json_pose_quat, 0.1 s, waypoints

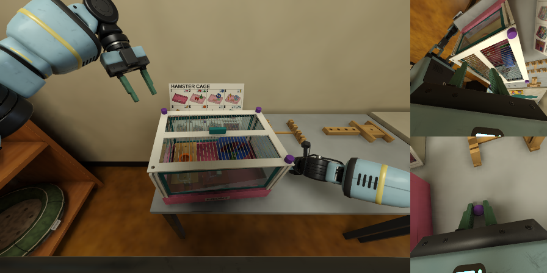R 572 -383 792, 68 0 -73, -1 -100 -1, 21. L 569 189 1146, -34 -37 -86, 74 -67 0, 50. Base. Head 0 45. Camera 176 0 1354, 71 0 -71, 0 -100 0
{"right": {"position": [0.572, -0.383, 0.792], "rotation": [0.002, -0.930, 0.004, -0.368], "gripper": 0.021}, "left": {"position": [0.569, 0.189, 1.146], "rotation": [0.106, 0.883, 0.391, -0.238], "gripper": 0.050}, "base": [0.000, 0.000, 0.000], "head": [0.001, 0.787]}

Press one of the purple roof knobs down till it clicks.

{"right": {"position": [0.572, -0.384, 0.791], "gripper": 0.000}, "left": {"position": [0.572, 0.185, 1.139], "rotation": [0.073, 0.918, 0.332, -0.203]}, "base": [0.000, -0.001, 0.000], "head": [-0.001, 0.787]}
